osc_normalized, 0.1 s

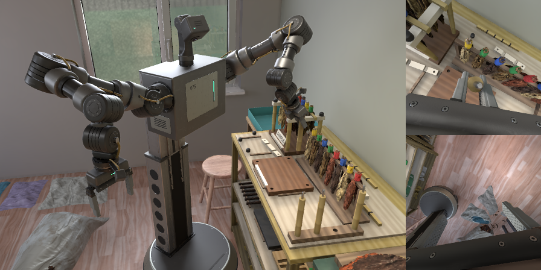R 270 -600 334, 0 0 -100, 0 -100 0, 110. L 466 307 281, 25 47 -85, 89 -46 0, 21. Camera 951 -1023 931, -56 69 -46, 79 62 -3

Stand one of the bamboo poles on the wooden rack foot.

[0.000, 0.000, 0.000, 0.000, 0.000, 0.000, -1.00, -0.112, 0.110, -0.033, -0.002, 0.004, 0.174, 1.00]
